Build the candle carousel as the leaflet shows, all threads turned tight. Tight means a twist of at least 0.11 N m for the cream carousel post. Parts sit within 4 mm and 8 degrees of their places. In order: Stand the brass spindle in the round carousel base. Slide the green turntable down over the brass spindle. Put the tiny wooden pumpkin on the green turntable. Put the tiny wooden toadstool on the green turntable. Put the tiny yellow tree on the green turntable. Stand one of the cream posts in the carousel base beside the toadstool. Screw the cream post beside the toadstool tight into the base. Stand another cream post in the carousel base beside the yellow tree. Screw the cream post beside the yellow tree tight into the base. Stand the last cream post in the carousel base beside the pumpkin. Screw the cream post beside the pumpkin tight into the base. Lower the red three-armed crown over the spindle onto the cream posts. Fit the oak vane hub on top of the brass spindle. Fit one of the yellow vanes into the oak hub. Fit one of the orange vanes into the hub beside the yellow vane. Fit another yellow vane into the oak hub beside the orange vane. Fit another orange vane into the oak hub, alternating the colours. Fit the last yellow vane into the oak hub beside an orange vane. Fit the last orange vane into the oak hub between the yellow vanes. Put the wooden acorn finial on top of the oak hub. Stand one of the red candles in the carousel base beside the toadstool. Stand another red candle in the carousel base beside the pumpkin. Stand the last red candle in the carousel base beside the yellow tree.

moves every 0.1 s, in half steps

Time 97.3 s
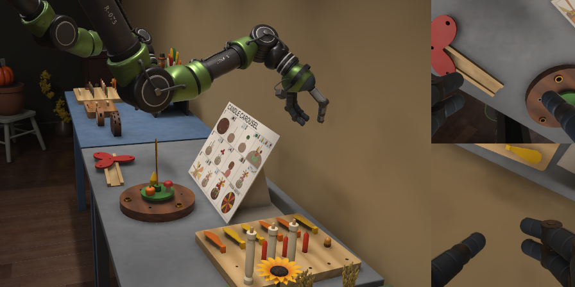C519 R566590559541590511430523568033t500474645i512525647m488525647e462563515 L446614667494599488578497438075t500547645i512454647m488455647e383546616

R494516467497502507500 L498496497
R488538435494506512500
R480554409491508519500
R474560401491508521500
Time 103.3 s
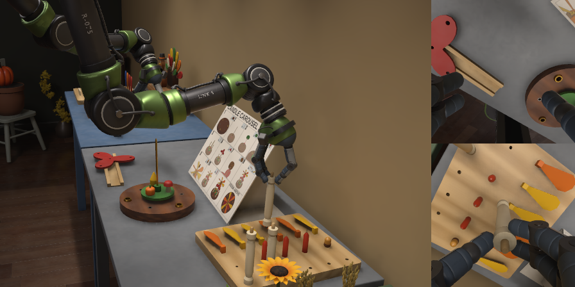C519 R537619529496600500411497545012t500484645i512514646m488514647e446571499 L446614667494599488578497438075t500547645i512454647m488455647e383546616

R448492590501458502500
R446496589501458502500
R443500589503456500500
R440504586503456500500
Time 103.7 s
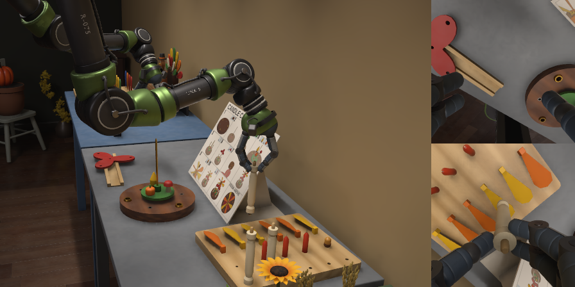C519 R527619545496600499402496519012t500484645i512514646m488514647e442572500 L446614667494599488578497438075t500547645i512454647m488455647e383546616

R439506584503456500500
R436508584503456500500
R436510584503456500500
R436514584504458502500
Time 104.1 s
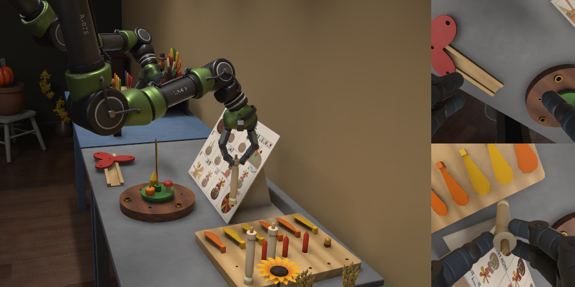C519 R516620561496600498400496492012t500484645i512514646m488514647e439572501 L446614667494599488578497438075t500547645i512454647m488455647e383546616

R435518582506458501500
R435518582506456501500
R437520581506456501500
R437518581504456502500
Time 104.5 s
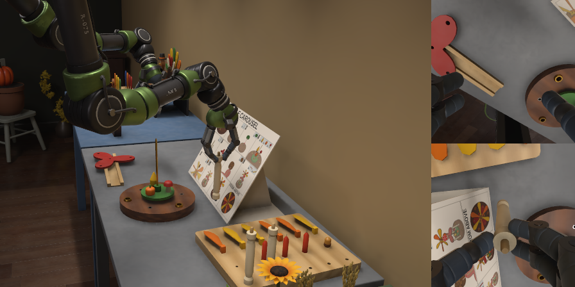C519 R505624576496600500406496465012t500484645i512514646m488514647e437572502 L446614667494599488578497438075t500547645i512454647m488455647e383546616

R439518580503458500500
R440516579504458499500
R441514576504456499500
R438514572503456498500
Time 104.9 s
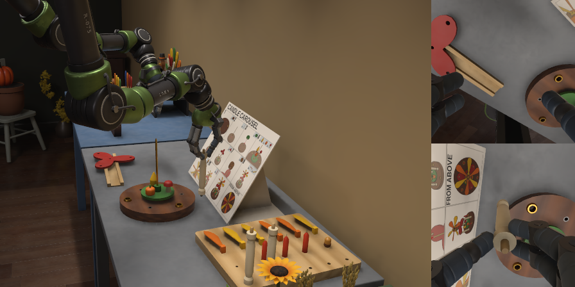C519 R494627590496600500419497441012t500484645i512514646m488514647e437572506 L446614667494599488578497438075t500547645i512454647m488455647e383546616

R437510571502456499500
R437510566502458499500
R438510561503460498500
R445512551502466496500
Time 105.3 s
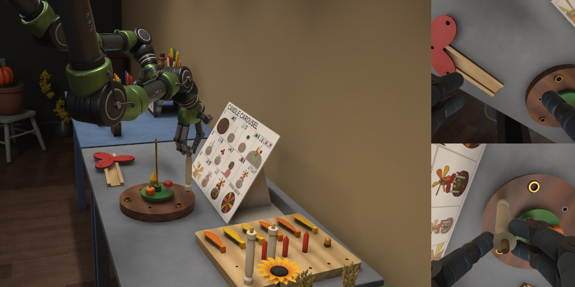C519 R483630603498600500437498422012t500484645i512514646m488514647e436571510 L446614667494599488578497438075t500547645i512454647m488455647e383546616

R455512541502472496500
R473508524
R486504508502492499500
R496500501
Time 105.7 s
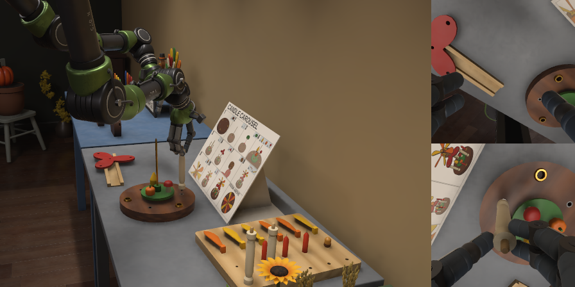C519 R479631607500600500445500417012t500484645i512514646m488514647e436570512 L446614667494599488578497438075t500547645i512454647m488455647e383546616

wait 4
R500498497
R501498494
hold
hold
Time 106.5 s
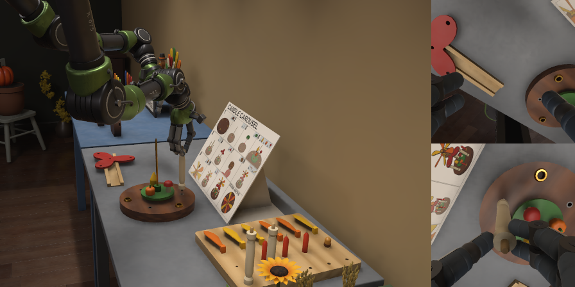C519 R479631607500600500445500416012t500484645i512514646m488514647e436571512 L446614667494599488578497438075t500547645i512454647m488455647e383546616

hold
hold
R500500500
R500504500498500501500
R500508500
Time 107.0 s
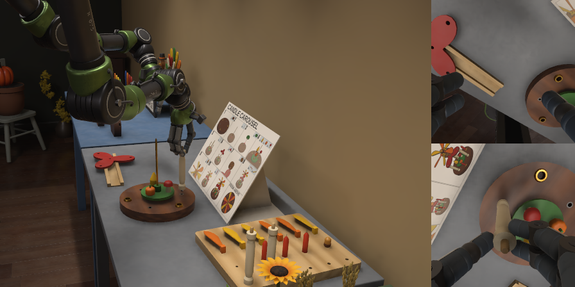C519 R479632607499600500445499416012t500484645i512514646m488514647e436570512 L446614667494599488578497438075t500547645i512454647m488455647e383546616

R500510497
R500506497500500503500
hold
R499500498
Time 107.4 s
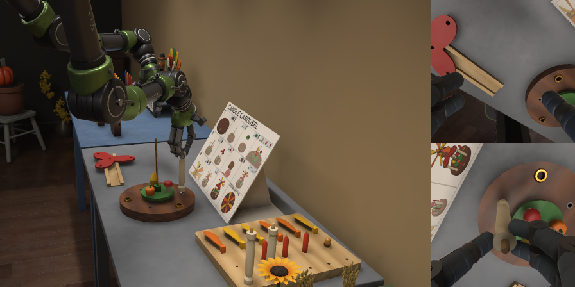C519 R479633607498600499445498417012t500484645i512514646m488514647e436570513 L446614667494599488578497438075t500547645i512454647m488455647e383546616

hold
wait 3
R502498499
R502500499
R500504497
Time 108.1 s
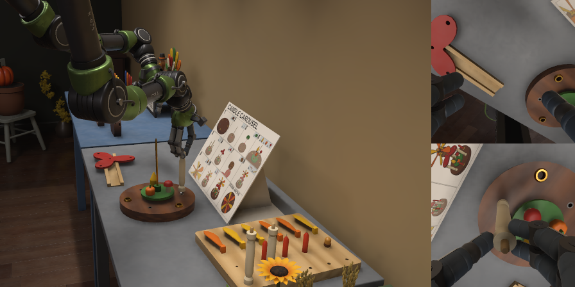C519 R479633607498600499445498416012t500484645i512514646m488514647e436570513 L446614667494599488578497438075t500547645i512454647m488455647e383546616

R499508498
R499510498
R499508498
hold
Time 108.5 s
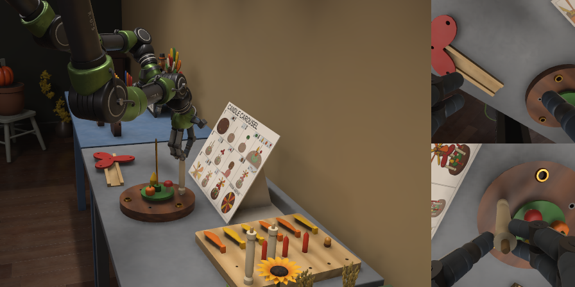C519 R479635607498600499445498416012t500484645i512514646m488514647e436570513 L446614667494599488578497438075t500547645i512454647m488455647e383546616

R500498497
hold
hold
hold
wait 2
